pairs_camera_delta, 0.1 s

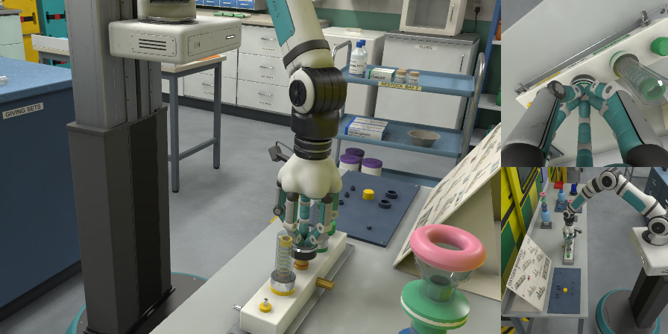R 93 117 836, -4 93 37, 93 17 -33, 13, tips 0 -14 147, 14 -5 147, 9 11 147, -8 12 147, -14 -4 147. Base. Camera 515, 4 -93 -38

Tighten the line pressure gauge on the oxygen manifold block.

position x=-2 y=+7 z=+4 rotation rx=-0.9 ry=+25.7 rz=+10.6 grip=+1 thumb thumb_x=+0 thumb_y=-1 thumb_z=+1 index index_x=+1 index_y=+0 index_z=+0 middle middle_x=-1 middle_y=+1 middle_z=+0 ring ring_x=-1 ring_y=+1 ring_z=+0 little little_x=+0 little_y=+0 little_z=+0 | base forward=+0 left=+0 turn_left=+0.0
